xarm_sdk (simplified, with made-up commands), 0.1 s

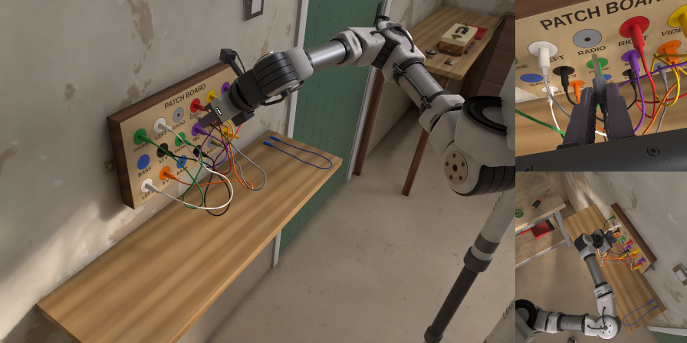R 785 18 1132, 70 -17 -70, -23 -97 1, 13. Base. Camera 417 737 1608, 26 -75 -61, -93 -36 5
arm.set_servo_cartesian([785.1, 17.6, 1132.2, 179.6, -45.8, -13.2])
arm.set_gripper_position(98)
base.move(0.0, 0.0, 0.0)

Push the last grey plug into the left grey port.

arm.set_servo_cartesian([805.7, 18.6, 1126.1, 180.1, -46.7, -13.2])
arm.set_gripper_position(0)
